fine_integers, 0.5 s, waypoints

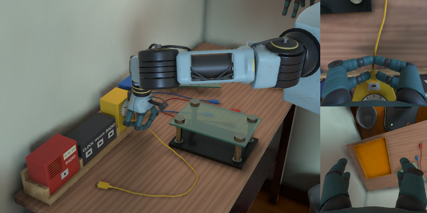R 362 -393 1078, 0 0 -100, 0 100 0, 112, tips 19 -66 131, 19 66 131, -19 66 131, -19 -66 131. L 485 286 814, 1 2 -100, -22 98 1, 0, tips 19 5 109, 19 -7 109, -19 -13 108, -19 12 108. Base. Camera -352 1058 1599, 60 -61 -52, -71 -70 1
36224,-39263,107766,-21,-31408,1,11170,1857,-6587,13115,1857,6571,13121,-1857,6571,13121,-1857,-6572,13121,48493,28594,81424,-3414,31135,244,0,1857,537,10885,1857,-680,10929,-1857,-1262,10809,-1857,1196,10792,0,0,0

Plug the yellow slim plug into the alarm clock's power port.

36221,-39272,107762,-20,-31418,16,11170,1857,-6583,13116,1857,6567,13122,-1857,6567,13122,-1857,-6567,13122,49510,28860,81499,-3485,31152,216,20,1857,-117,10348,1857,403,10077,-1857,-321,10174,-1857,316,10164,-13,-13,2
